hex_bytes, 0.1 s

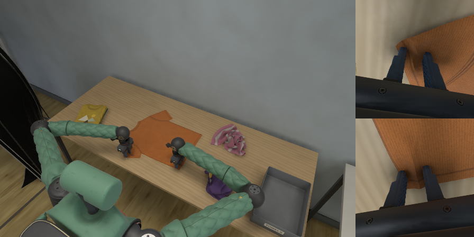R 13 1317 916, 0 100 0, 49 -1 87, 27. L -331 1317 1003, 0 100 0, 49 0 87, 27. Base. Camera 1332, 1 70 72, 100 -1 0

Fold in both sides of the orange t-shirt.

80980480C800800800CC48067F98008087F1800CC5800800800
